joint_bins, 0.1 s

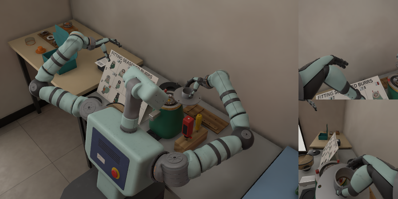R joints 98 44 -52 87 135 -79 44, 506 45 303, -47 33 -82, 59 81 -1, 53, tips 10 6 104, 18 71 105, 3 72 105. L joints -51 75 111 122 139 -74 59, 332 399 441, 42 -45 -79, -91 -21 -37, 81, tips 13 10 103, 18 -89 104, 3 -89 105. Torso joints 159. Base. Camera -394 -603 1193, 53 54 -66, 72 -69 1

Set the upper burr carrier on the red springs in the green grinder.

132 117 125 123 124 131 131 119 128 128 128 128 128 128 128 128 128 128 128 128 128 128 128 128 255 128 128 128 128 128 128 128 128 128 128 128 128 128
